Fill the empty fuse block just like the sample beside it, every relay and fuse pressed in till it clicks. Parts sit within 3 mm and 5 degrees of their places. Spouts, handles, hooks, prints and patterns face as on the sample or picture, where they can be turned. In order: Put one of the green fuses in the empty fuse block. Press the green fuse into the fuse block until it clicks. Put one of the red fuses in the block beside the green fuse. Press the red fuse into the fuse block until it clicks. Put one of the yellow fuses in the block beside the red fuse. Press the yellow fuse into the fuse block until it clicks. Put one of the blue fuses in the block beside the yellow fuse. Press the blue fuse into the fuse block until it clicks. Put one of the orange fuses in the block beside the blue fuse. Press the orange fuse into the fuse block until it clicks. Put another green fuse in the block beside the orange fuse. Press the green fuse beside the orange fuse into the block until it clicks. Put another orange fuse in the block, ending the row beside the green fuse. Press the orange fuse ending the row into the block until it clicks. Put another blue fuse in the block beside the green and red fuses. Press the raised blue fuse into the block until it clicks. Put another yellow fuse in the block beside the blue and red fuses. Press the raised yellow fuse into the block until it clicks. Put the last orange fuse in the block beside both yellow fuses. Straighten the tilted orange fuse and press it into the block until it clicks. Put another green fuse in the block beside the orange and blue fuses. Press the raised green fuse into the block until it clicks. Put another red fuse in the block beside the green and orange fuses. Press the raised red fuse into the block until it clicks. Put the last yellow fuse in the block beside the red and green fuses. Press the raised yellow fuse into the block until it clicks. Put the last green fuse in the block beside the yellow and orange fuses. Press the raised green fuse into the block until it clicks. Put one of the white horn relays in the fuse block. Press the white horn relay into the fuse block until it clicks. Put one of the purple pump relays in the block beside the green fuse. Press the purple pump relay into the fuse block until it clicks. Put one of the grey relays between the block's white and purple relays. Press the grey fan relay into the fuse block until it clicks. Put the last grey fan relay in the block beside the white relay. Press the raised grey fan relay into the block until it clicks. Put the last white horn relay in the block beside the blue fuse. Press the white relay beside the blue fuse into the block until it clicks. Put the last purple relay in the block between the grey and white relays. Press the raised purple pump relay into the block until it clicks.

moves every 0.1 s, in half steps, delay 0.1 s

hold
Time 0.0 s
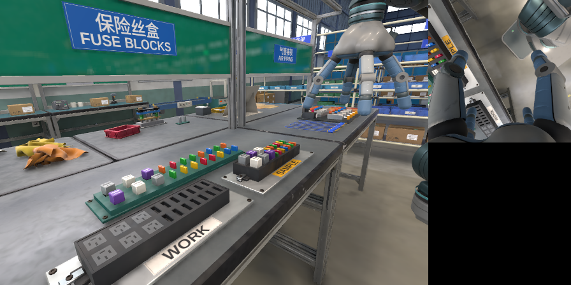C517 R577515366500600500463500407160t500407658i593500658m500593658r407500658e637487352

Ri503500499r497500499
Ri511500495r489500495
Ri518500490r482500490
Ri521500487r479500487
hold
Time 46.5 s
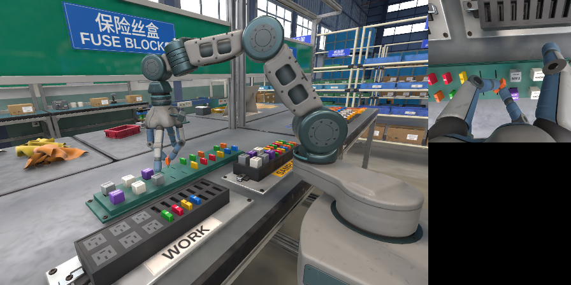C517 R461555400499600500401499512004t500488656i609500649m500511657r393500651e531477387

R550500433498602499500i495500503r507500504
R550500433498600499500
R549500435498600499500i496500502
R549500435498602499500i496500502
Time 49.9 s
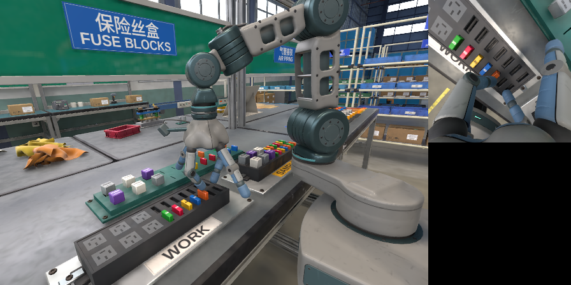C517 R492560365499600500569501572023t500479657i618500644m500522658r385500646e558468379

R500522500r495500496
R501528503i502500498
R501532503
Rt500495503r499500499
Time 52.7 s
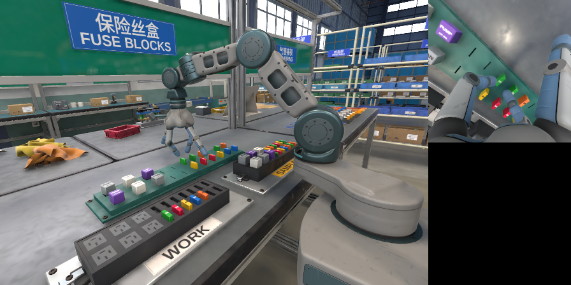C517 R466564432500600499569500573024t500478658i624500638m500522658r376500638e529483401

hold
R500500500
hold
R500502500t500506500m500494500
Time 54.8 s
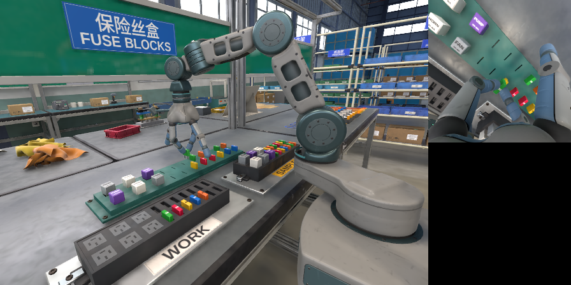C517 R474555413499600500569500573004t500489657i606500652m500512657r394500652e542472389

R540500400i494500503r506500503e551484472
R542500402
R540500402i496500502r504500502
R540500400
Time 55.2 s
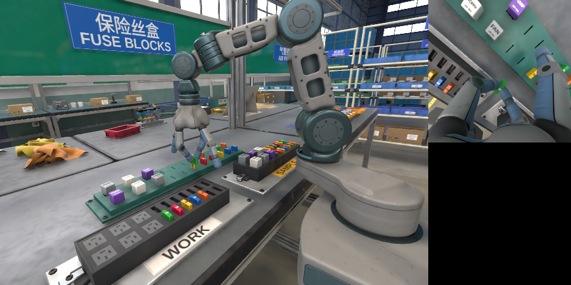C517 R482555395499600501569500572004t500489657i600500655m500512657r400500655e551470384

R542500402
R538504407
R534510419
R522516444
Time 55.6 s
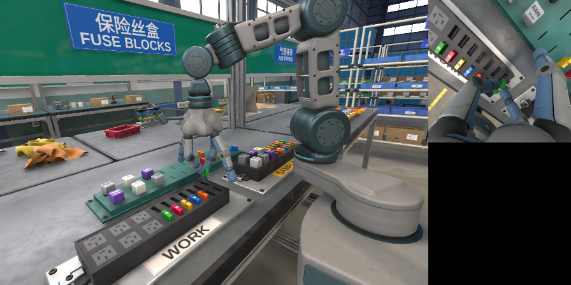C517 R491556372499600501569500572004t500489657i598500656m500512657r402500656e559467380

R513520471
R503514491
R499506497
hold
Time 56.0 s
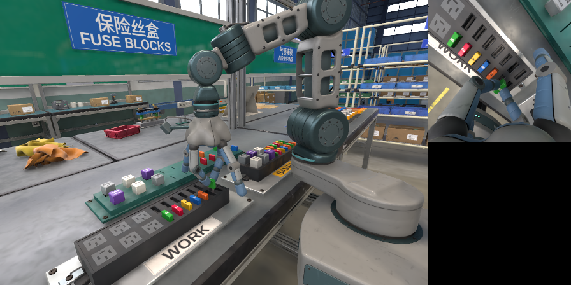C517 R493559366500600500569500573004t500489657i598500656m500512657r402500656e559467379

hold
R499512502
R501524503
R501530503
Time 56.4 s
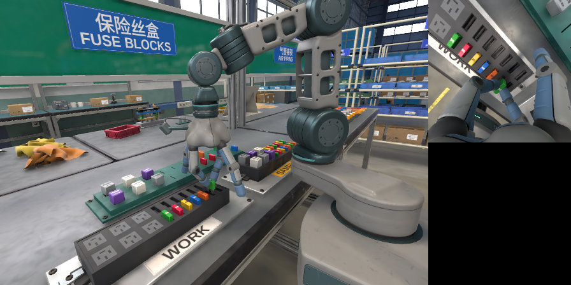C517 R493560366500600500569500573004t500489657i598500656m500512657r402500656e559467379

R502526501
R500516500
hold
hold
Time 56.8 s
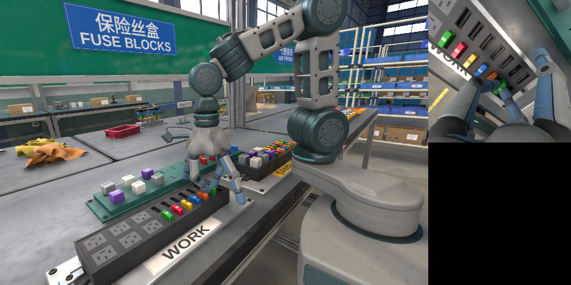C517 R493565366500600500569500572004t500489657i598500656m500512657r402500656e557468379

R500502500t500507496m500488494
R500500500t500502499m500496498
R500498500t500499500m500501500
R500494500t500497500m500503500
R502486501t500495500m500505500
R505478504t500490500i513500493m500509500r487500493
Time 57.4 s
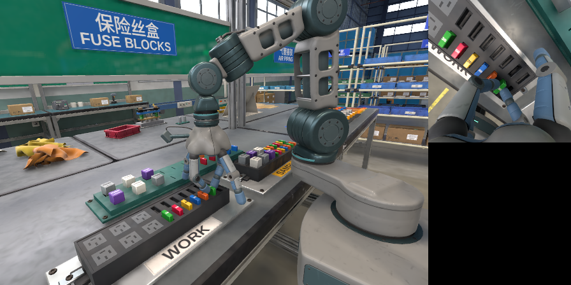C517 R493564366500600500569500573009t500486657i598500656m500515658r402500656e558468379

R515480516t500493500i515500491m500506500r483500490
R523486525i518500488r483500489
R518496519i514500490r486500490
R508506507i510500492r489500492
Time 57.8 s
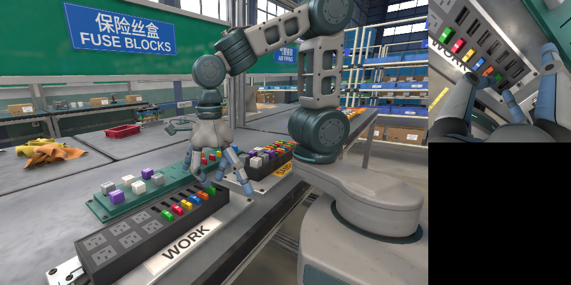C517 R496561369500600500569500573023t500479657i612500648m500521658r388500647e562467380

R500516500i507500494r493500494
R500522500
R502526501i503500498r498500498
R501532503t500497502
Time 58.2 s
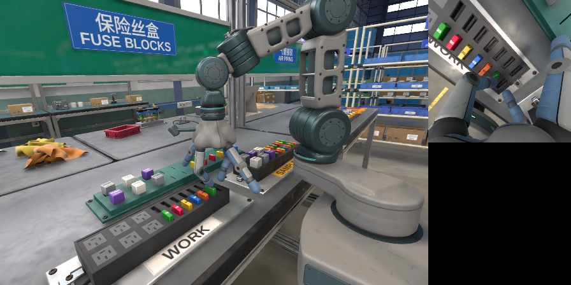C517 R497562370499600499569501573021t500482655i623500639m500521658r377500639e562467380

R501526503t500496503
Rt500493505
Rt500492505
Rt500490506
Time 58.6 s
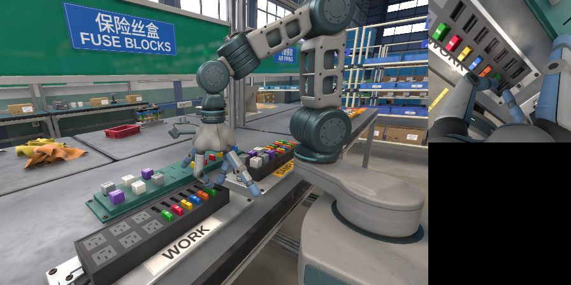C517 R496564370498600499569502573019t500484654i624500638m500521658r376500639e562467380

Rt500490506
R504510506t500489506
R504492506t500488506
R499472515t500489505
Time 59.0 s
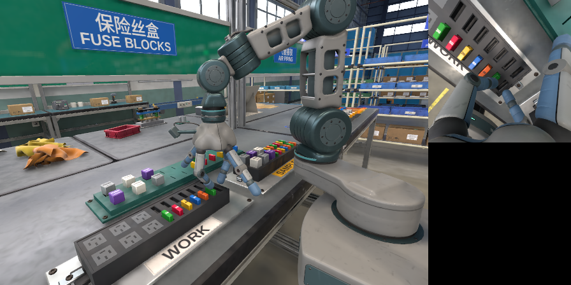C517 R497563370498600499569502573021t500482656i624500638m500521658r376500639e562467380

R493452531t500493503
R487450559t500504498
R484466586t500507497
R480484601t500506497
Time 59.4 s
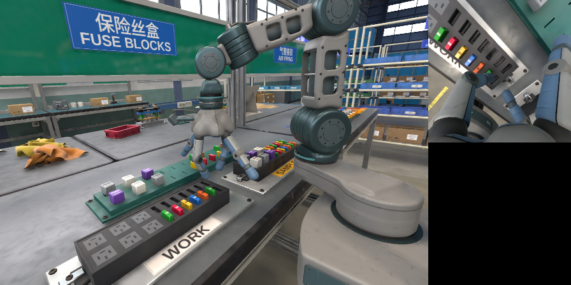C517 R496555377499600500569501573030t500472661i624500638m500521658r376500638e564467381

R481494606t500503498
R480500608
R480502608
R480502608e466514536
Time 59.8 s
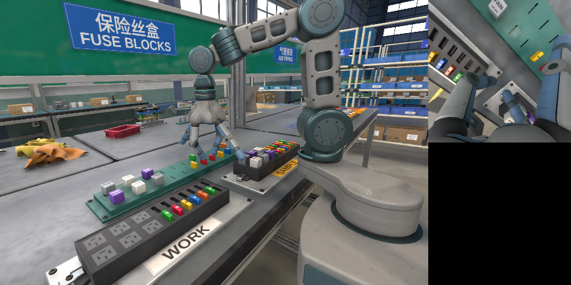C517 R491553402500600499569500573024t500479657i624500638m500521658r376500638e558469386

R480500608e466518541
R480500608
R478500607
R479504605
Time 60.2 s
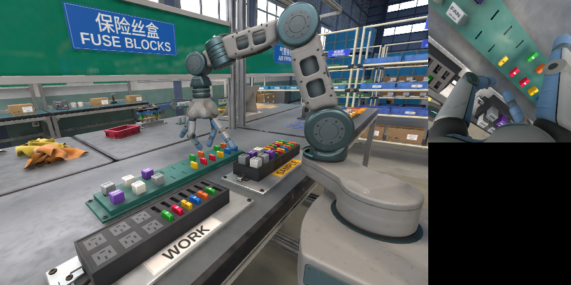C517 R488553422500600499569501573024t500479657i624500638m500521658r376500638e552472393

R480510603
R483524589
R486542569
R491552543
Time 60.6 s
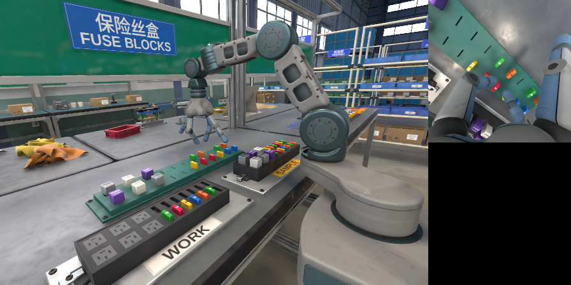C517 R484556445500600499569501573024t500479657i624500638m500521658r376500638e541480406

R493550521
R496534505
R500514500
hold
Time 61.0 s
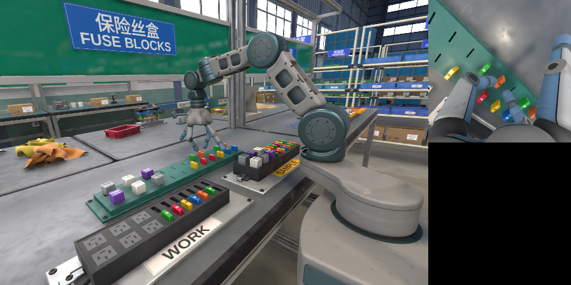C517 R483565450500600499569500573024t500479657i624500638m500521658r376500638e539482408

R500500500
hold
hold
hold
R501512498t500505500m500495500
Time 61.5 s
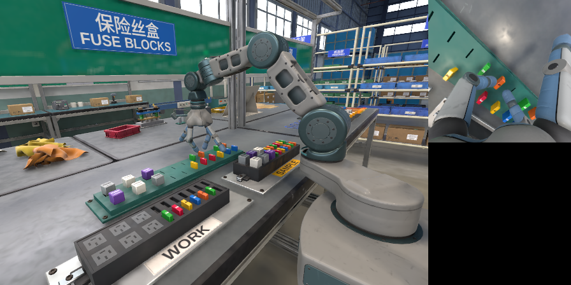C517 R483565450500600500569500573024t500479657i624500638m500521658r376500638e539482408

R501522498
R500522500t500505500m500495500
R500512500t500505500m500495500
R500504500t500505500m500495500
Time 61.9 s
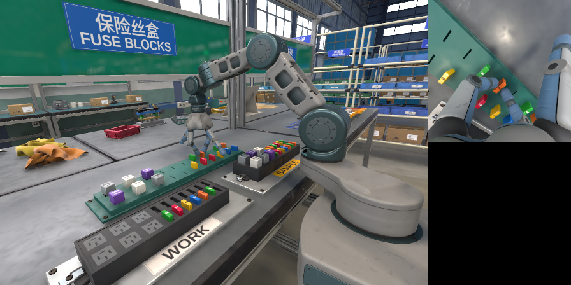C517 R483569449500600500569500573012t500485657i624500638m500516658r376500638e538483408

Rt500505500m500495500
Rt500505500m500494500
R500496500t500503498m500494497
R500478500t500506496i497500503m500489493r503500503
